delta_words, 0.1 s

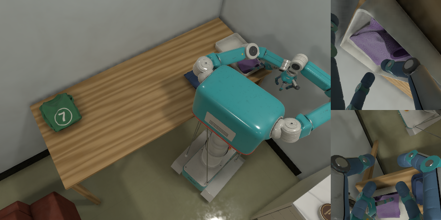R 682 1297 856, 0 100 0, -84 0 54, 42, tips 0 -28 124, 28 0 123, 0 28 123, -28 0 123. L 673 1490 1169, -35 69 63, 37 72 -59, 19, tips 0 1 120, 75 0 122, 0 -31 124, -91 0 113. Base. Camera 2351, 0 88 47, 100 0 0

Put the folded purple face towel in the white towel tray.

R right 0i500500500m500499500r500500500 L right 1 up 17 near 7 tipnear 5 tipright 3 open 1t500499500i500500500m500500500r500500500 B500500500
